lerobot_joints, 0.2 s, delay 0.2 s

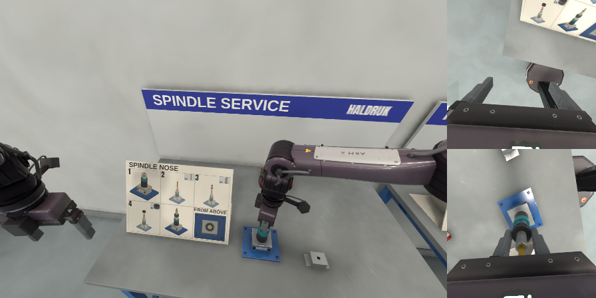R joints 99 37 -112 102 -72 4 91, 468 -157 157, 0 0 -100, -90 44 0, 37. L joints 0 131 0 127 -62 31 135, 362 363 314, 0 0 -100, 0 -100 0, 110. Torso joints 843. Base. Camera 143 -1 718, 80 -3 -61, -3 -100 0
{"right_j1.pos": 99.5, "right_j2.pos": 36.9, "right_j3.pos": -112.3, "right_j4.pos": 102.4, "right_j5.pos": -72.0, "right_j6.pos": 3.7, "right_j7.pos": 90.9, "right_grip.pos": 34, "left_j1.pos": 0.0, "left_j2.pos": 130.8, "left_j3.pos": 0.0, "left_j4.pos": 127.0, "left_j5.pos": -62.4, "left_j6.pos": 31.4, "left_j7.pos": 134.9, "left_grip.pos": 100, "t1.pos": 843.2, "forward.pos": 0.0, "left.pos": 0.0, "turn_left.pos": 0.0}

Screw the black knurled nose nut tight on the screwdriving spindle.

{"right_j1.pos": 98.5, "right_j2.pos": 37.3, "right_j3.pos": -111.1, "right_j4.pos": 102.4, "right_j5.pos": -72.9, "right_j6.pos": 3.1, "right_j7.pos": 141.7, "right_grip.pos": 0, "left_j1.pos": 0.2, "left_j2.pos": 130.8, "left_j3.pos": -0.1, "left_j4.pos": 127.0, "left_j5.pos": -62.5, "left_j6.pos": 31.5, "left_j7.pos": 134.9, "left_grip.pos": 100, "t1.pos": 842.6, "forward.pos": 0.0, "left.pos": 0.0, "turn_left.pos": 0.0}
